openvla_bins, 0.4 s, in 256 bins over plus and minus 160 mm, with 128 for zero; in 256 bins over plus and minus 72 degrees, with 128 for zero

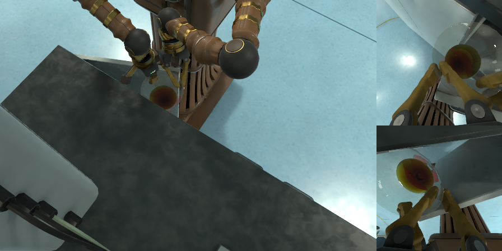R -124 -161 1052, 7 31 95, -58 -76 29, 6. L -30 -143 1050, 13 80 59, -93 30 -21, 2. Camera 1271, 4 -37 -93

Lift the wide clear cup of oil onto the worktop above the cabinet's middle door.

140 133 124 127 125 119 0 141 126 125 127 126 120 0
